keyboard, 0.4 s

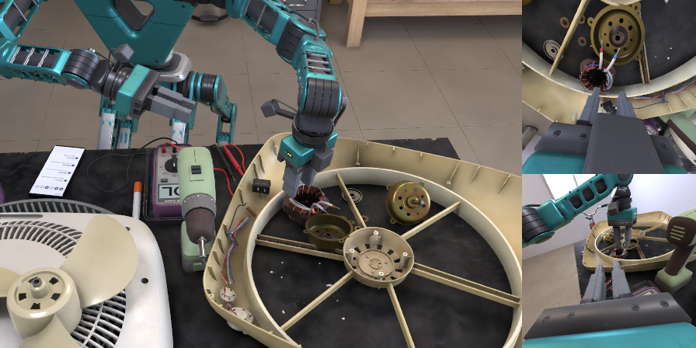R -113 693 920, 94 26 -22, -23 1 -97, 16. L 101 772 813, -8 99 8, -73 0 -68, 33. Camera 869, 3 68 73, 100 -4 0

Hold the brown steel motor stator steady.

L> d2 f20 s1
